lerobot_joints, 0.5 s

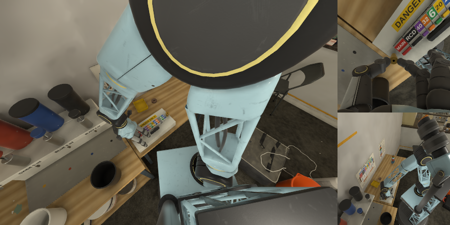R joints -65 12 -6 133 2 35 165, 291 380 107, 0 0 -100, -32 -95 0, 16, tips 0 -20 175, 30 96 176, 0 19 177, -30 95 176. Torso joints 468. Camera 10 194 757, 55 -8 -83, -15 -99 0
{"j1.pos": -64.6, "j2.pos": 12.1, "j3.pos": -6.4, "j4.pos": 133.2, "j5.pos": 2.3, "j6.pos": 34.9, "j7.pos": 165.3, "grip.pos": 11, "thumb_x.pos": 0.0, "thumb_y.pos": -20.2, "thumb_z.pos": 175.0, "index_x.pos": 30.3, "index_y.pos": 96.4, "index_z.pos": 175.8, "middle_x.pos": 0.0, "middle_y.pos": 19.1, "middle_z.pos": 177.3, "ring_x.pos": -30.3, "ring_y.pos": 95.2, "ring_z.pos": 175.9, "t1.pos": 468.4}

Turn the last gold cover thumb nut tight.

{"j1.pos": -58.1, "j2.pos": 11.5, "j3.pos": 0.7, "j4.pos": 133.0, "j5.pos": -0.5, "j6.pos": 35.5, "j7.pos": 126.3, "grip.pos": 19, "thumb_x.pos": 0.0, "thumb_y.pos": -27.4, "thumb_z.pos": 176.0, "index_x.pos": 30.3, "index_y.pos": 113.1, "index_z.pos": 165.8, "middle_x.pos": 0.0, "middle_y.pos": 25.5, "middle_z.pos": 178.3, "ring_x.pos": -30.3, "ring_y.pos": 112.0, "ring_z.pos": 167.2, "t1.pos": 468.4}
